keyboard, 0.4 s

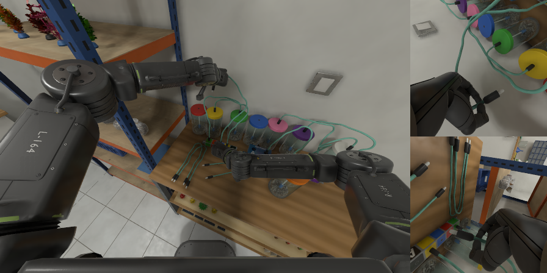R 76 518 383, 29 54 79, -95 11 28, 0, tips 15 31 90, 16 44 91, 6 38 53, -8 36 47, -18 35 42. L 42 294 582, -25 43 87, -96 -23 -17, 0, tips 16 -30 90, 16 -43 92, 5 -38 52, -9 -36 47, -19 -35 43. Base. Head 0 49. Camera 672, 0 75 66, 100 0 0

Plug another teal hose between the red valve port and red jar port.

R> a21 f26 w70 i8 e5 j10 L> a52 f30 w58 q1 l1
